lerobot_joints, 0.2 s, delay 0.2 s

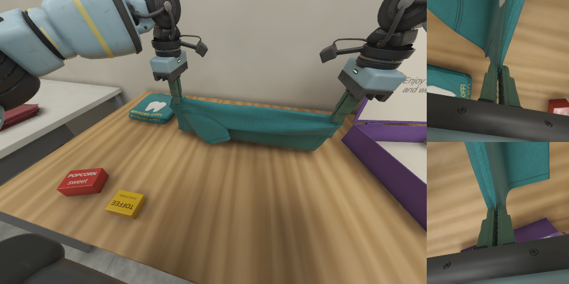R joints 152 28 -102 71 -71 96 -49, 624 -203 166, 5 0 -100, 100 1 5, 3. L joints 149 33 -97 72 -75 100 -49, 619 237 164, 4 0 -100, -100 -1 -4, 5. Torso joints 253. Base. Head 15 42. Camera 241 22 360, 72 19 -67, 26 -97 0
{"right_j1.pos": 152.4, "right_j2.pos": 28.2, "right_j3.pos": -101.8, "right_j4.pos": 70.8, "right_j5.pos": -70.9, "right_j6.pos": 96.1, "right_j7.pos": -48.8, "right_grip.pos": 3, "left_j1.pos": 149.4, "left_j2.pos": 32.9, "left_j3.pos": -96.7, "left_j4.pos": 72.4, "left_j5.pos": -74.5, "left_j6.pos": 99.8, "left_j7.pos": -49.4, "left_grip.pos": 4, "t1.pos": 252.9, "forward.pos": 0.0, "left.pos": 0.0, "turn_left.pos": 0.0, "pan.pos": 14.9, "tilt.pos": 41.9}

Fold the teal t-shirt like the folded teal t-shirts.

{"right_j1.pos": 153.5, "right_j2.pos": 35.2, "right_j3.pos": -103.5, "right_j4.pos": 87.0, "right_j5.pos": -72.9, "right_j6.pos": 89.9, "right_j7.pos": -40.5, "right_grip.pos": 1, "left_j1.pos": 150.4, "left_j2.pos": 39.7, "left_j3.pos": -98.9, "left_j4.pos": 88.1, "left_j5.pos": -75.9, "left_j6.pos": 94.0, "left_j7.pos": -41.5, "left_grip.pos": 6, "t1.pos": 252.6, "forward.pos": 0.0, "left.pos": -0.2, "turn_left.pos": 0.0, "pan.pos": 14.9, "tilt.pos": 41.9}
